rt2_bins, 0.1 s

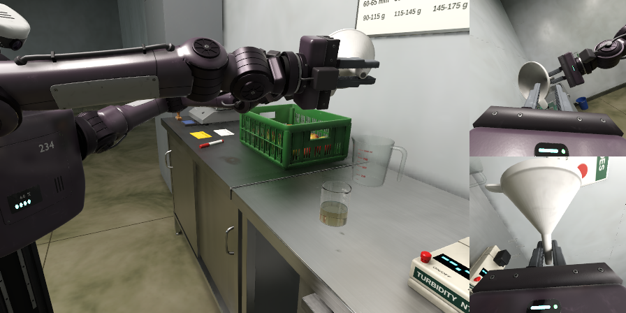R 767 182 1276, 85 52 1, 9 -15 98, 16. L 650 284 1268, 64 -72 27, -55 -68 -49, 30. Camera 747 -391 1307, -35 88 -33, 93 36 -1

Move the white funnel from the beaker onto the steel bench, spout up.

0 129 128 128 118 123 131 229 122 134 126 128 128 128 186
